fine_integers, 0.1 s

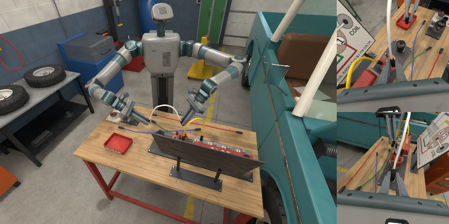R 695 -90 208, 13 78 -61, 99 -17 0, 17. L 711 131 215, 20 -50 -84, -93 -36 0, 17. Base. Camera 1394 22 915, -74 2 -67, 3 100 0
69454,-8976,20757,-18291,-15442,-9066,1662,71059,13132,21498,22613,-15588,6646,1664,0,0,0

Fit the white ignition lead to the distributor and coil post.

69588,-6241,20051,-17757,-13809,-10820,0,72191,12911,20909,22814,-13468,8613,0,-4,9,4
